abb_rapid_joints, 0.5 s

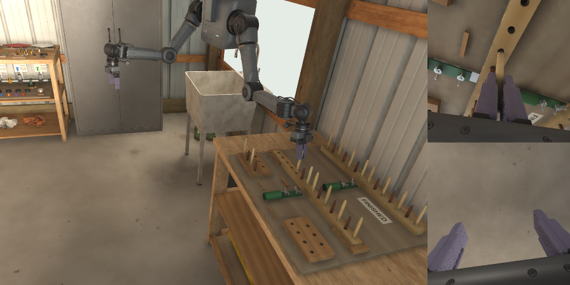R joints 33 -2 14 70 -38 -105 26, 595 -266 170, 0 0 -100, 0 100 0, 94. L joints 4 23 81 79 33 -86 -29, 79 809 138, 2 26 -97, -100 6 0, 11. Torso joints 606. Base. Camera 1108 1557 870, -50 -70 -50, -84 54 9
T_ROB_R: MoveAbsJ [32.9,-2.0,13.9,70.1,-37.9,-105.0,26.2], vmax, fine, tool0;
T_ROB_R: g_MoveTo 94.0;
T_ROB_L: MoveAbsJ [4.5,22.7,81.1,78.7,33.3,-86.4,-28.7], vmax, fine, tool0;
T_ROB_L: g_MoveTo 10.9;
Set_torso [606.5];
Set_base [0.0,0.0,0.0];

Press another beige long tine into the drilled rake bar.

T_ROB_L: MoveAbsJ [5.8,22.3,82.4,76.4,32.2,-83.4,-29.1], vmax, fine, tool0;
T_ROB_L: g_MoveTo 0.0;
Set_base [0.1,0.1,0.0];
